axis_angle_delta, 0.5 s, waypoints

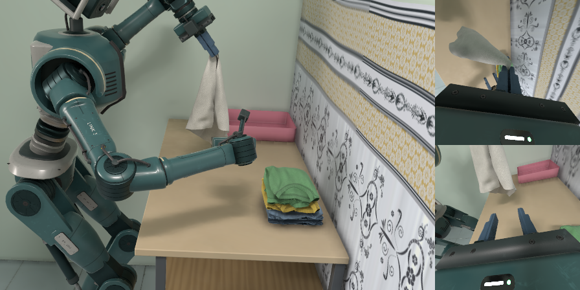R 468 -172 172, -9 95 -30, 100 9 0, 44. L 426 -16 401, 62 -3 -79, 74 -30 60, 2. Base. Camera 341 -1385 646, 8 93 -37, 100 -6 6

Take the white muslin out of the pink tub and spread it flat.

right position: 0.5 4.0 0.5; rotation: 0.91 0.08 -0.41 8.3; gripper: 4.7
left position: 0.0 0.0 0.0; gripper: 0.4
base: 0.0 0.0 0.0
